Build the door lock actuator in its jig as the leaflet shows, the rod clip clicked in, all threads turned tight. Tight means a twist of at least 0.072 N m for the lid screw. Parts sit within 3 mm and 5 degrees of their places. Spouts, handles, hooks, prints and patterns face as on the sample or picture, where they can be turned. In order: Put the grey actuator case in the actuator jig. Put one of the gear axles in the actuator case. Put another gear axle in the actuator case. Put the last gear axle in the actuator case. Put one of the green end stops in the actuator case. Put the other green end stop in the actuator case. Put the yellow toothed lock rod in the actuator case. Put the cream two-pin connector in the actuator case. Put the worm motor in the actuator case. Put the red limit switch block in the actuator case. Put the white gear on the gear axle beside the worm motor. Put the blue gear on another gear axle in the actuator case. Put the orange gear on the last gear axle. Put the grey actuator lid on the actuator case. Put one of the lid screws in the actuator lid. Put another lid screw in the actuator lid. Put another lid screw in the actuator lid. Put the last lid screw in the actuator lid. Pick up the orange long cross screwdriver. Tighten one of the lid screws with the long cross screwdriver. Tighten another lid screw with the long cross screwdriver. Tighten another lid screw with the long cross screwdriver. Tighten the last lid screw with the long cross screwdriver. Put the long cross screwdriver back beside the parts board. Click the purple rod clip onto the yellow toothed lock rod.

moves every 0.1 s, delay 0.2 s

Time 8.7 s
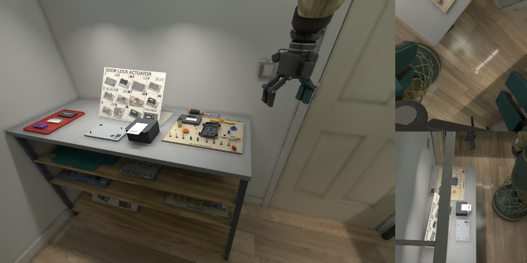C534 R570555374500600500599500517112e526456269

hold
B504500506
B513500520
R498501502 B525501538
B535502552
R497501503 B540502559
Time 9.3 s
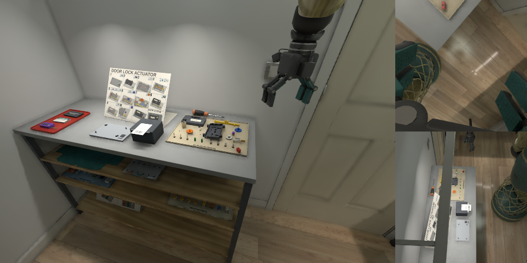C533 R570554374499600501599500517112e527456267

B540502558
B534502551
B525501536
B513500517
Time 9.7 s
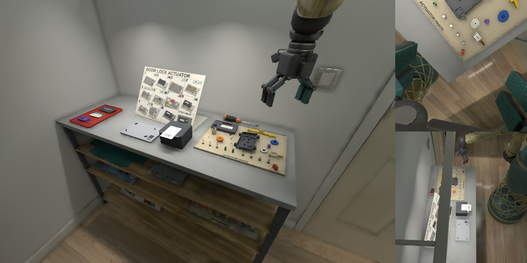C534 R570555374500600500599500517112e528456266

R502498497
R503498496
hold
hold
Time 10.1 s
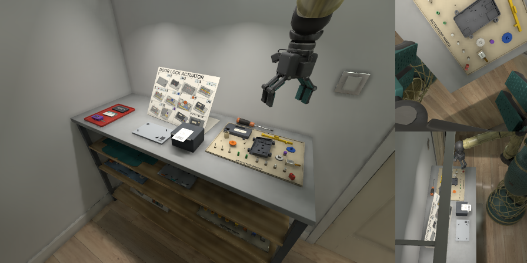C534 R570555374500600500599500517112e526456269

hold
hold
hold
hold
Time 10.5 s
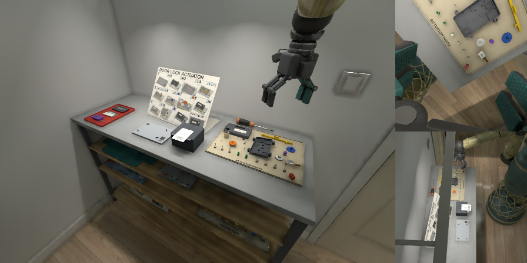C534 R570555374500600500599500517112e526456269

hold
R500501500
R499503500499500500500
R499506499498501500500e506500504
R499508499497501500500e511499505
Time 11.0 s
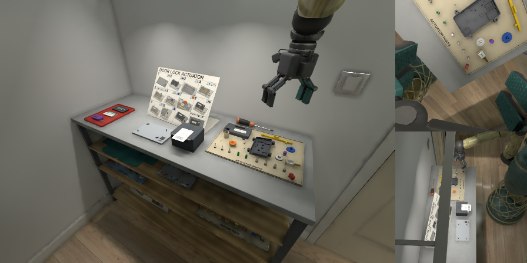C534 R570555374500600500599500517112e526456269

R499510499496501500500e513499507
R498513500495502500500e514500510
R498516500494502500500e517500512
R498517499494502499500e519500512
